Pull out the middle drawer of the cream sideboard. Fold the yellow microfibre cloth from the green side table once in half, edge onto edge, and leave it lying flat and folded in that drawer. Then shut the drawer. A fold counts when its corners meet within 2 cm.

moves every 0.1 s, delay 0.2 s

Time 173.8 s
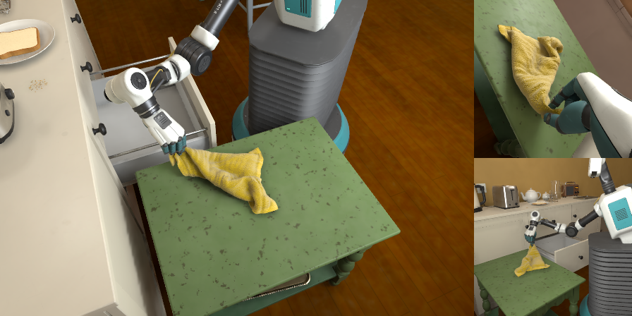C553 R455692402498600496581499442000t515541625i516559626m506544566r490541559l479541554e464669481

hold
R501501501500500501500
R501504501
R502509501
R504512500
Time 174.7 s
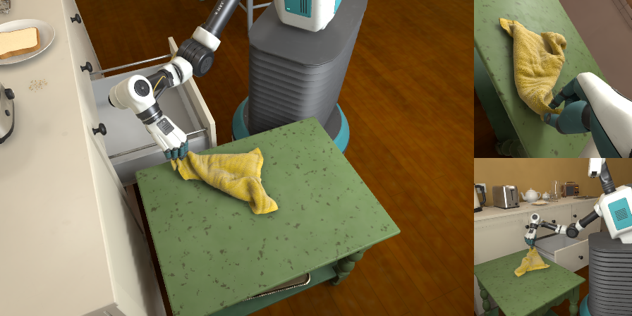C553 R456700402498600497581500442000t515541625i516559626m506544566r490541559l479541554e466672482

R511514500
R510510500
R508507501
R506505501
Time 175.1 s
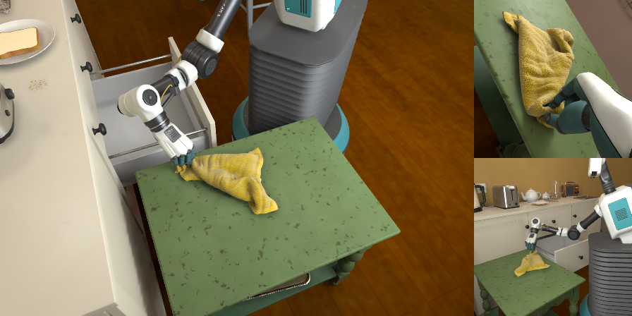C553 R460706401498600496581500442000t515541625i516559626m506544566r490541559l479541554e470675483

hold
hold
hold
Rt501505498i501493498m500500501
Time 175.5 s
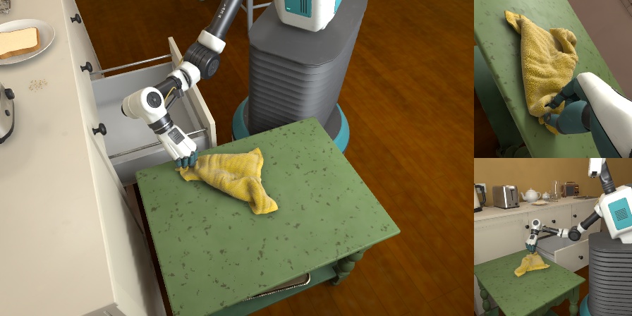C553 R461707402498600496581500442000t515540625i516559626m506544566r490541559l479541554e470676484

Rt500497499i499500499m500499503r500500502l500500502
Rt500487500i499507500m500498504r500499505
Rt500485500i499510500m500498505r500499503l500499506
Rt501485500i500510500r500500502
Rt501489500i500505500m500500502r500500502l501499503
R501498500t500497500m500501501
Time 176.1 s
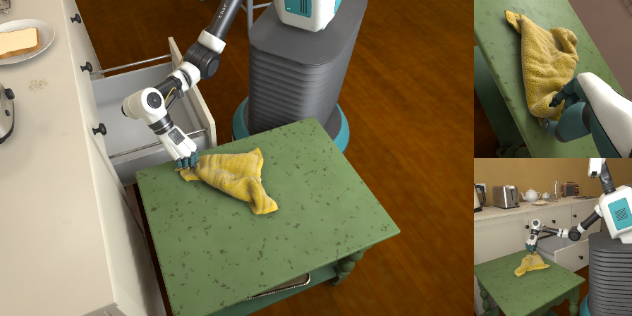C553 R461708402498600496581500442014t515526624i515568626m506542572r490540563l478540559e471676484

Rt500501500m500501501r500500502
Rm500501501
Rm500501501
Rm500501501
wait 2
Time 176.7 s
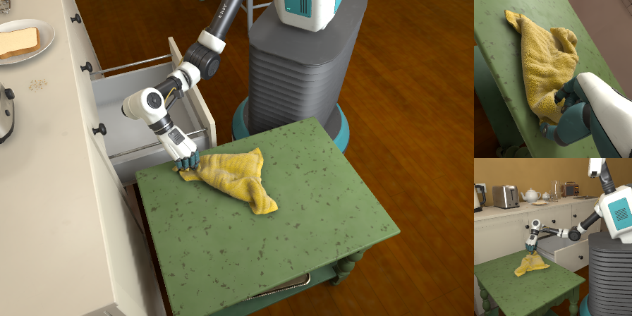C553 R461708402498600496581500442018t515524624i516570626m507544574r490540566l479539560e471676484

R501496501t500497500i500503500
R501492500
R501486499
R502480498
R504474497
R505469495
